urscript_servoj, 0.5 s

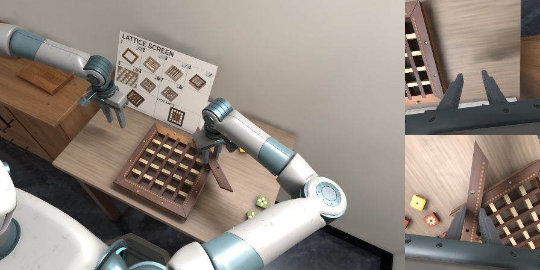R joints 80 41 -84 115 -97 93 24, 540 -184 89, -1 -1 -100, -76 66 0, 31. L joints 101 42 -111 120 -89 74 76, 519 198 100, 0 0 -100, 0 100 0, 45. Torso joints 702. Base. Camera 98 -303 940, 51 18 -84, 41 -91 5
servoj([1.3884, 0.7147, -1.4607, 2.0039, -1.6971, 1.6255, 0.4229]) # right
rq_move(193) # right
servoj([1.7604, 0.7378, -1.9299, 2.0870, -1.5615, 1.2995, 1.3182]) # left
rq_move(165) # left
set_torso([0.702])
set_base([0.000, 0.000, 0.0000])

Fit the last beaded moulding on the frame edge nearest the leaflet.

servoj([1.4151, 0.4011, -1.5119, 1.7148, -1.7146, 1.5880, -0.2062]) # right
rq_move(213) # right
servoj([1.7589, 0.7420, -1.9320, 2.0845, -1.5663, 1.3004, 1.3129]) # left
set_base([0.000, 0.000, 0.0003])
